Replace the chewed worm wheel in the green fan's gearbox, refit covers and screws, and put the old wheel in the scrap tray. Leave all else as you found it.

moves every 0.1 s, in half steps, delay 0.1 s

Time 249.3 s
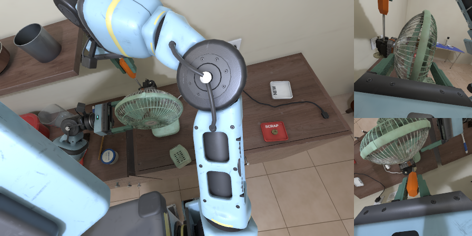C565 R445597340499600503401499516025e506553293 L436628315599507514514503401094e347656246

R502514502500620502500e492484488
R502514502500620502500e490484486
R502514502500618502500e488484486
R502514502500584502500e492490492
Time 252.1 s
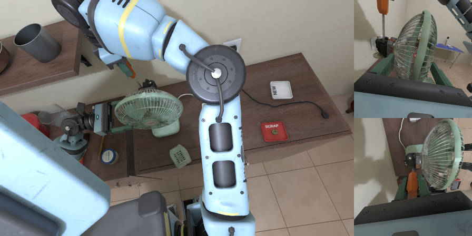C565 R444597340500600503539503408025e507564299 L436627315599507514514502401094e347655246

R498504500498390498500
R498504500500390498500
R500504500500390498500e502512506
R500504500498390498500
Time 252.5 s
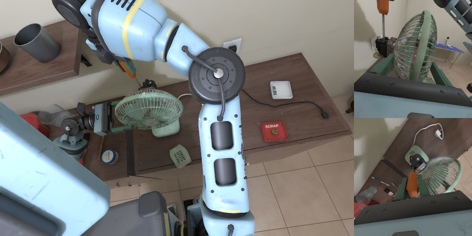C565 R444597340500600503595501467025e507567301 L436628315599507514514502401094e347655246

R498508500498432498500
R498512500500500500500
R498516498500558502500e506494498
R498516500498594504500e506492496
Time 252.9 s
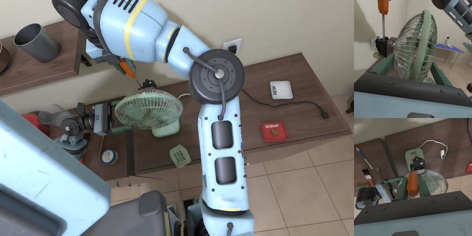C565 R444597340500600504599499512025e507568301 L436628315599507514514502401094e347656246

R498516502498610504500e502496498
R498516502498616504500e502498498
R498516502498614504500e502498498
R498516502498610504500e498502502
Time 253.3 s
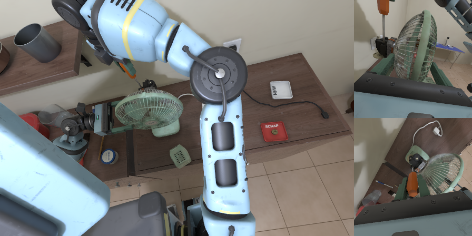C565 R444597340500600504580503440025e507565300 L436628315599507514514502401094e347656246

R498516502498608504500e500504502
R498516502498612504500e502498498
R498516502498616504500e502494496
R498516502498616504500e502494496
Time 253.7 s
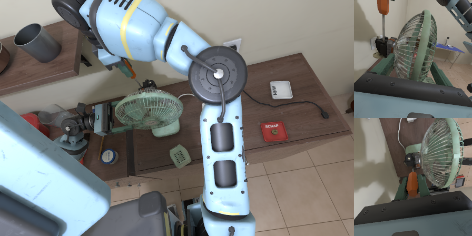C565 R444597340500600504511504401025e507564299 L436628315599507514514502401094e347656246

R500516502498616504500e502494496
R500516502498616504500e500492496
R500516502498616504500e500492496
R500516502498616504500e500490494
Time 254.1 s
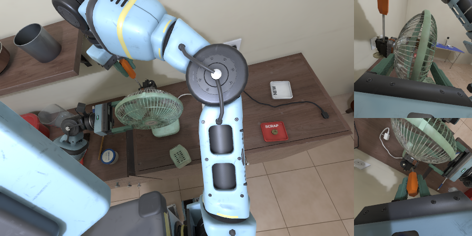C565 R444597340500600504424502435025e507560297 L436628315599507514514503401094e347656246

R500516502498618504500e500490494
R500516502498618504500e500490494
R500516502500616504500e500488494
R500516502500616504500e500488492
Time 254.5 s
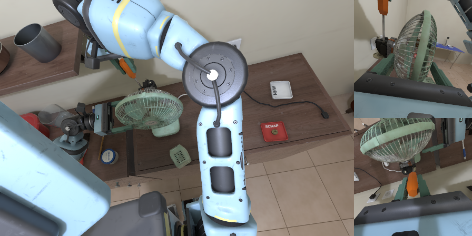C565 R444597340500600504400499505025e507558296 L436627315599507514514503401094e347656246

R500516502498616504500e498488492
R500516502498616504500e496488492
R500516500500616502500e496486490
R500516500500618502500e496486490
